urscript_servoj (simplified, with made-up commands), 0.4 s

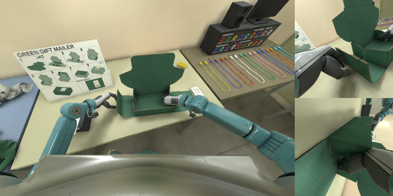R joints 28 44 -54 107 34 -27 -56, 492 -135 23, 78 -1 -63, -3 100 -5, 0, tips 15 39 125, 21 51 126, 5 50 124. L joints -4 23 -1 118 50 -57 2, 422 185 48, 7 -50 -86, -96 19 -19, 17, tips 15 -30 124, 21 -62 125, 4 -63 126. Torso joints 322. Base. Head 0 57. Camera 132 1 564, 54 0 -84, 0 -100 0
right: servoj([0.4887, 0.7707, -0.9377, 1.8669, 0.6011, -0.4742, -0.9825])
right: rq_move(255)
right: set_thumb([0.015, 0.039, 0.125])
right: set_index([0.021, 0.051, 0.126])
right: set_middle([0.005, 0.050, 0.124])
left: servoj([-0.0674, 0.3965, -0.0104, 2.0578, 0.8699, -0.9884, 0.0415])
left: rq_move(209)
left: set_thumb([0.015, -0.030, 0.124])
left: set_index([0.021, -0.062, 0.125])
left: set_middle([0.004, -0.063, 0.126])
set_torso([0.322])
set_base([0.000, 0.000, 0.0000])
set_head([0.0010, 0.9994])

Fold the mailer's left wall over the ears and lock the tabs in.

right: servoj([0.4455, 0.7635, -0.9292, 1.8368, 0.5488, -0.3977, -0.9999])
right: set_thumb([0.019, 0.069, 0.110])
right: set_index([0.019, 0.032, 0.116])
right: set_middle([0.005, 0.044, 0.120])
left: servoj([0.0422, 0.4620, -0.0985, 2.0728, 1.0244, -1.0041, -0.1311])
left: rq_move(192)
left: set_thumb([0.015, -0.028, 0.124])
left: set_index([0.022, -0.068, 0.126])
left: set_middle([0.004, -0.066, 0.125])
